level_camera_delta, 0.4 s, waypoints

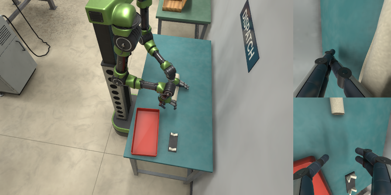R 177 1255 688, 39 92 -8, 90 -40 -18, 65, tips 0 -42 145, 12 40 146, -12 40 147. L 323 1326 914, 80 58 -16, -57 81 11, 0, tips 0 -27 140, 12 -27 157, -12 -28 158. Base. Camera 2192, 0 85 52, 100 0 0

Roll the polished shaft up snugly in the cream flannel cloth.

R501500500500500500501t500500500i500500500m500500500 L582508484500500498500t500476478i500512499m500512499 B500500500
